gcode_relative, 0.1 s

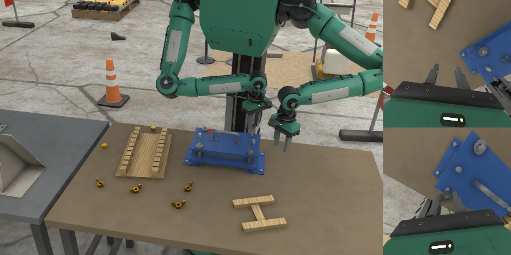R 217 144 1003, 0 0 -100, 86 -50 0, 29. L 365 302 1032, 0 0 -100, -50 -87 0, 42. Base. Camera 1626 506 1879, -77 -36 -53, -43 90 1

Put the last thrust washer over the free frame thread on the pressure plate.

T1 G91 G1 X-0.2 Y0.2 Z-4.9 A0.0 B0.0 C0.0 S18.9
T2 G91 G1 X5.5 Y-8.2 Z-0.5 A0.0 B0.0 C0.5 S41.9
